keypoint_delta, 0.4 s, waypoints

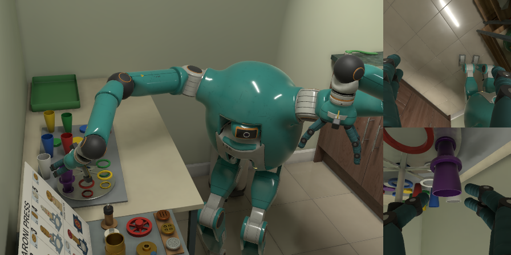R -372 816 1168, -52 67 53, -70 1 -71, 51, tips 0 -35 146, 12 33 146, -12 33 147. L 404 600 985, 0 100 0, -91 0 42, 126, tips 0 75 145, 12 -74 147, -12 -74 147. Base. Camera 1692, 2 49 87, 100 -5 0

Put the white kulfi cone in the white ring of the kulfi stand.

R462447534530535475527536466t500500500m500501500 L500500500 B500500500
